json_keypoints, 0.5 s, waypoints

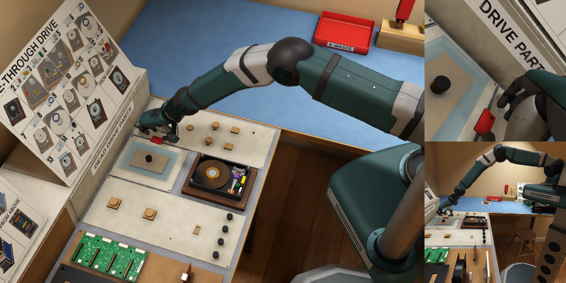R 575 481 12, 7 -6 -100, 65 76 -1, 25, tips 16 19 107, 16 75 108, 6 44 74. Base. Camera -340 606 1145, 59 -19 -79, -31 -95 0
{"arm": {"points": [566.6, 488.6, 131.1, 559.6, 463.8, 11.7, 589.4, 498.2, 11.5], "thumb": [16.0, 18.8, 106.8], "index": [16.3, 74.7, 107.6], "middle": [5.8, 43.9, 73.7]}, "base": [0.0, 0.0, 0.000]}

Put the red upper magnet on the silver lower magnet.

{"arm": {"points": [565.3, 490.2, 115.8, 560.0, 467.2, -3.6, 586.7, 497.9, -3.8], "thumb": [17.0, 23.8, 105.8], "index": [17.3, 69.5, 107.4], "middle": [5.8, 43.9, 73.8]}, "base": [0.2, 0.0, 0.000]}
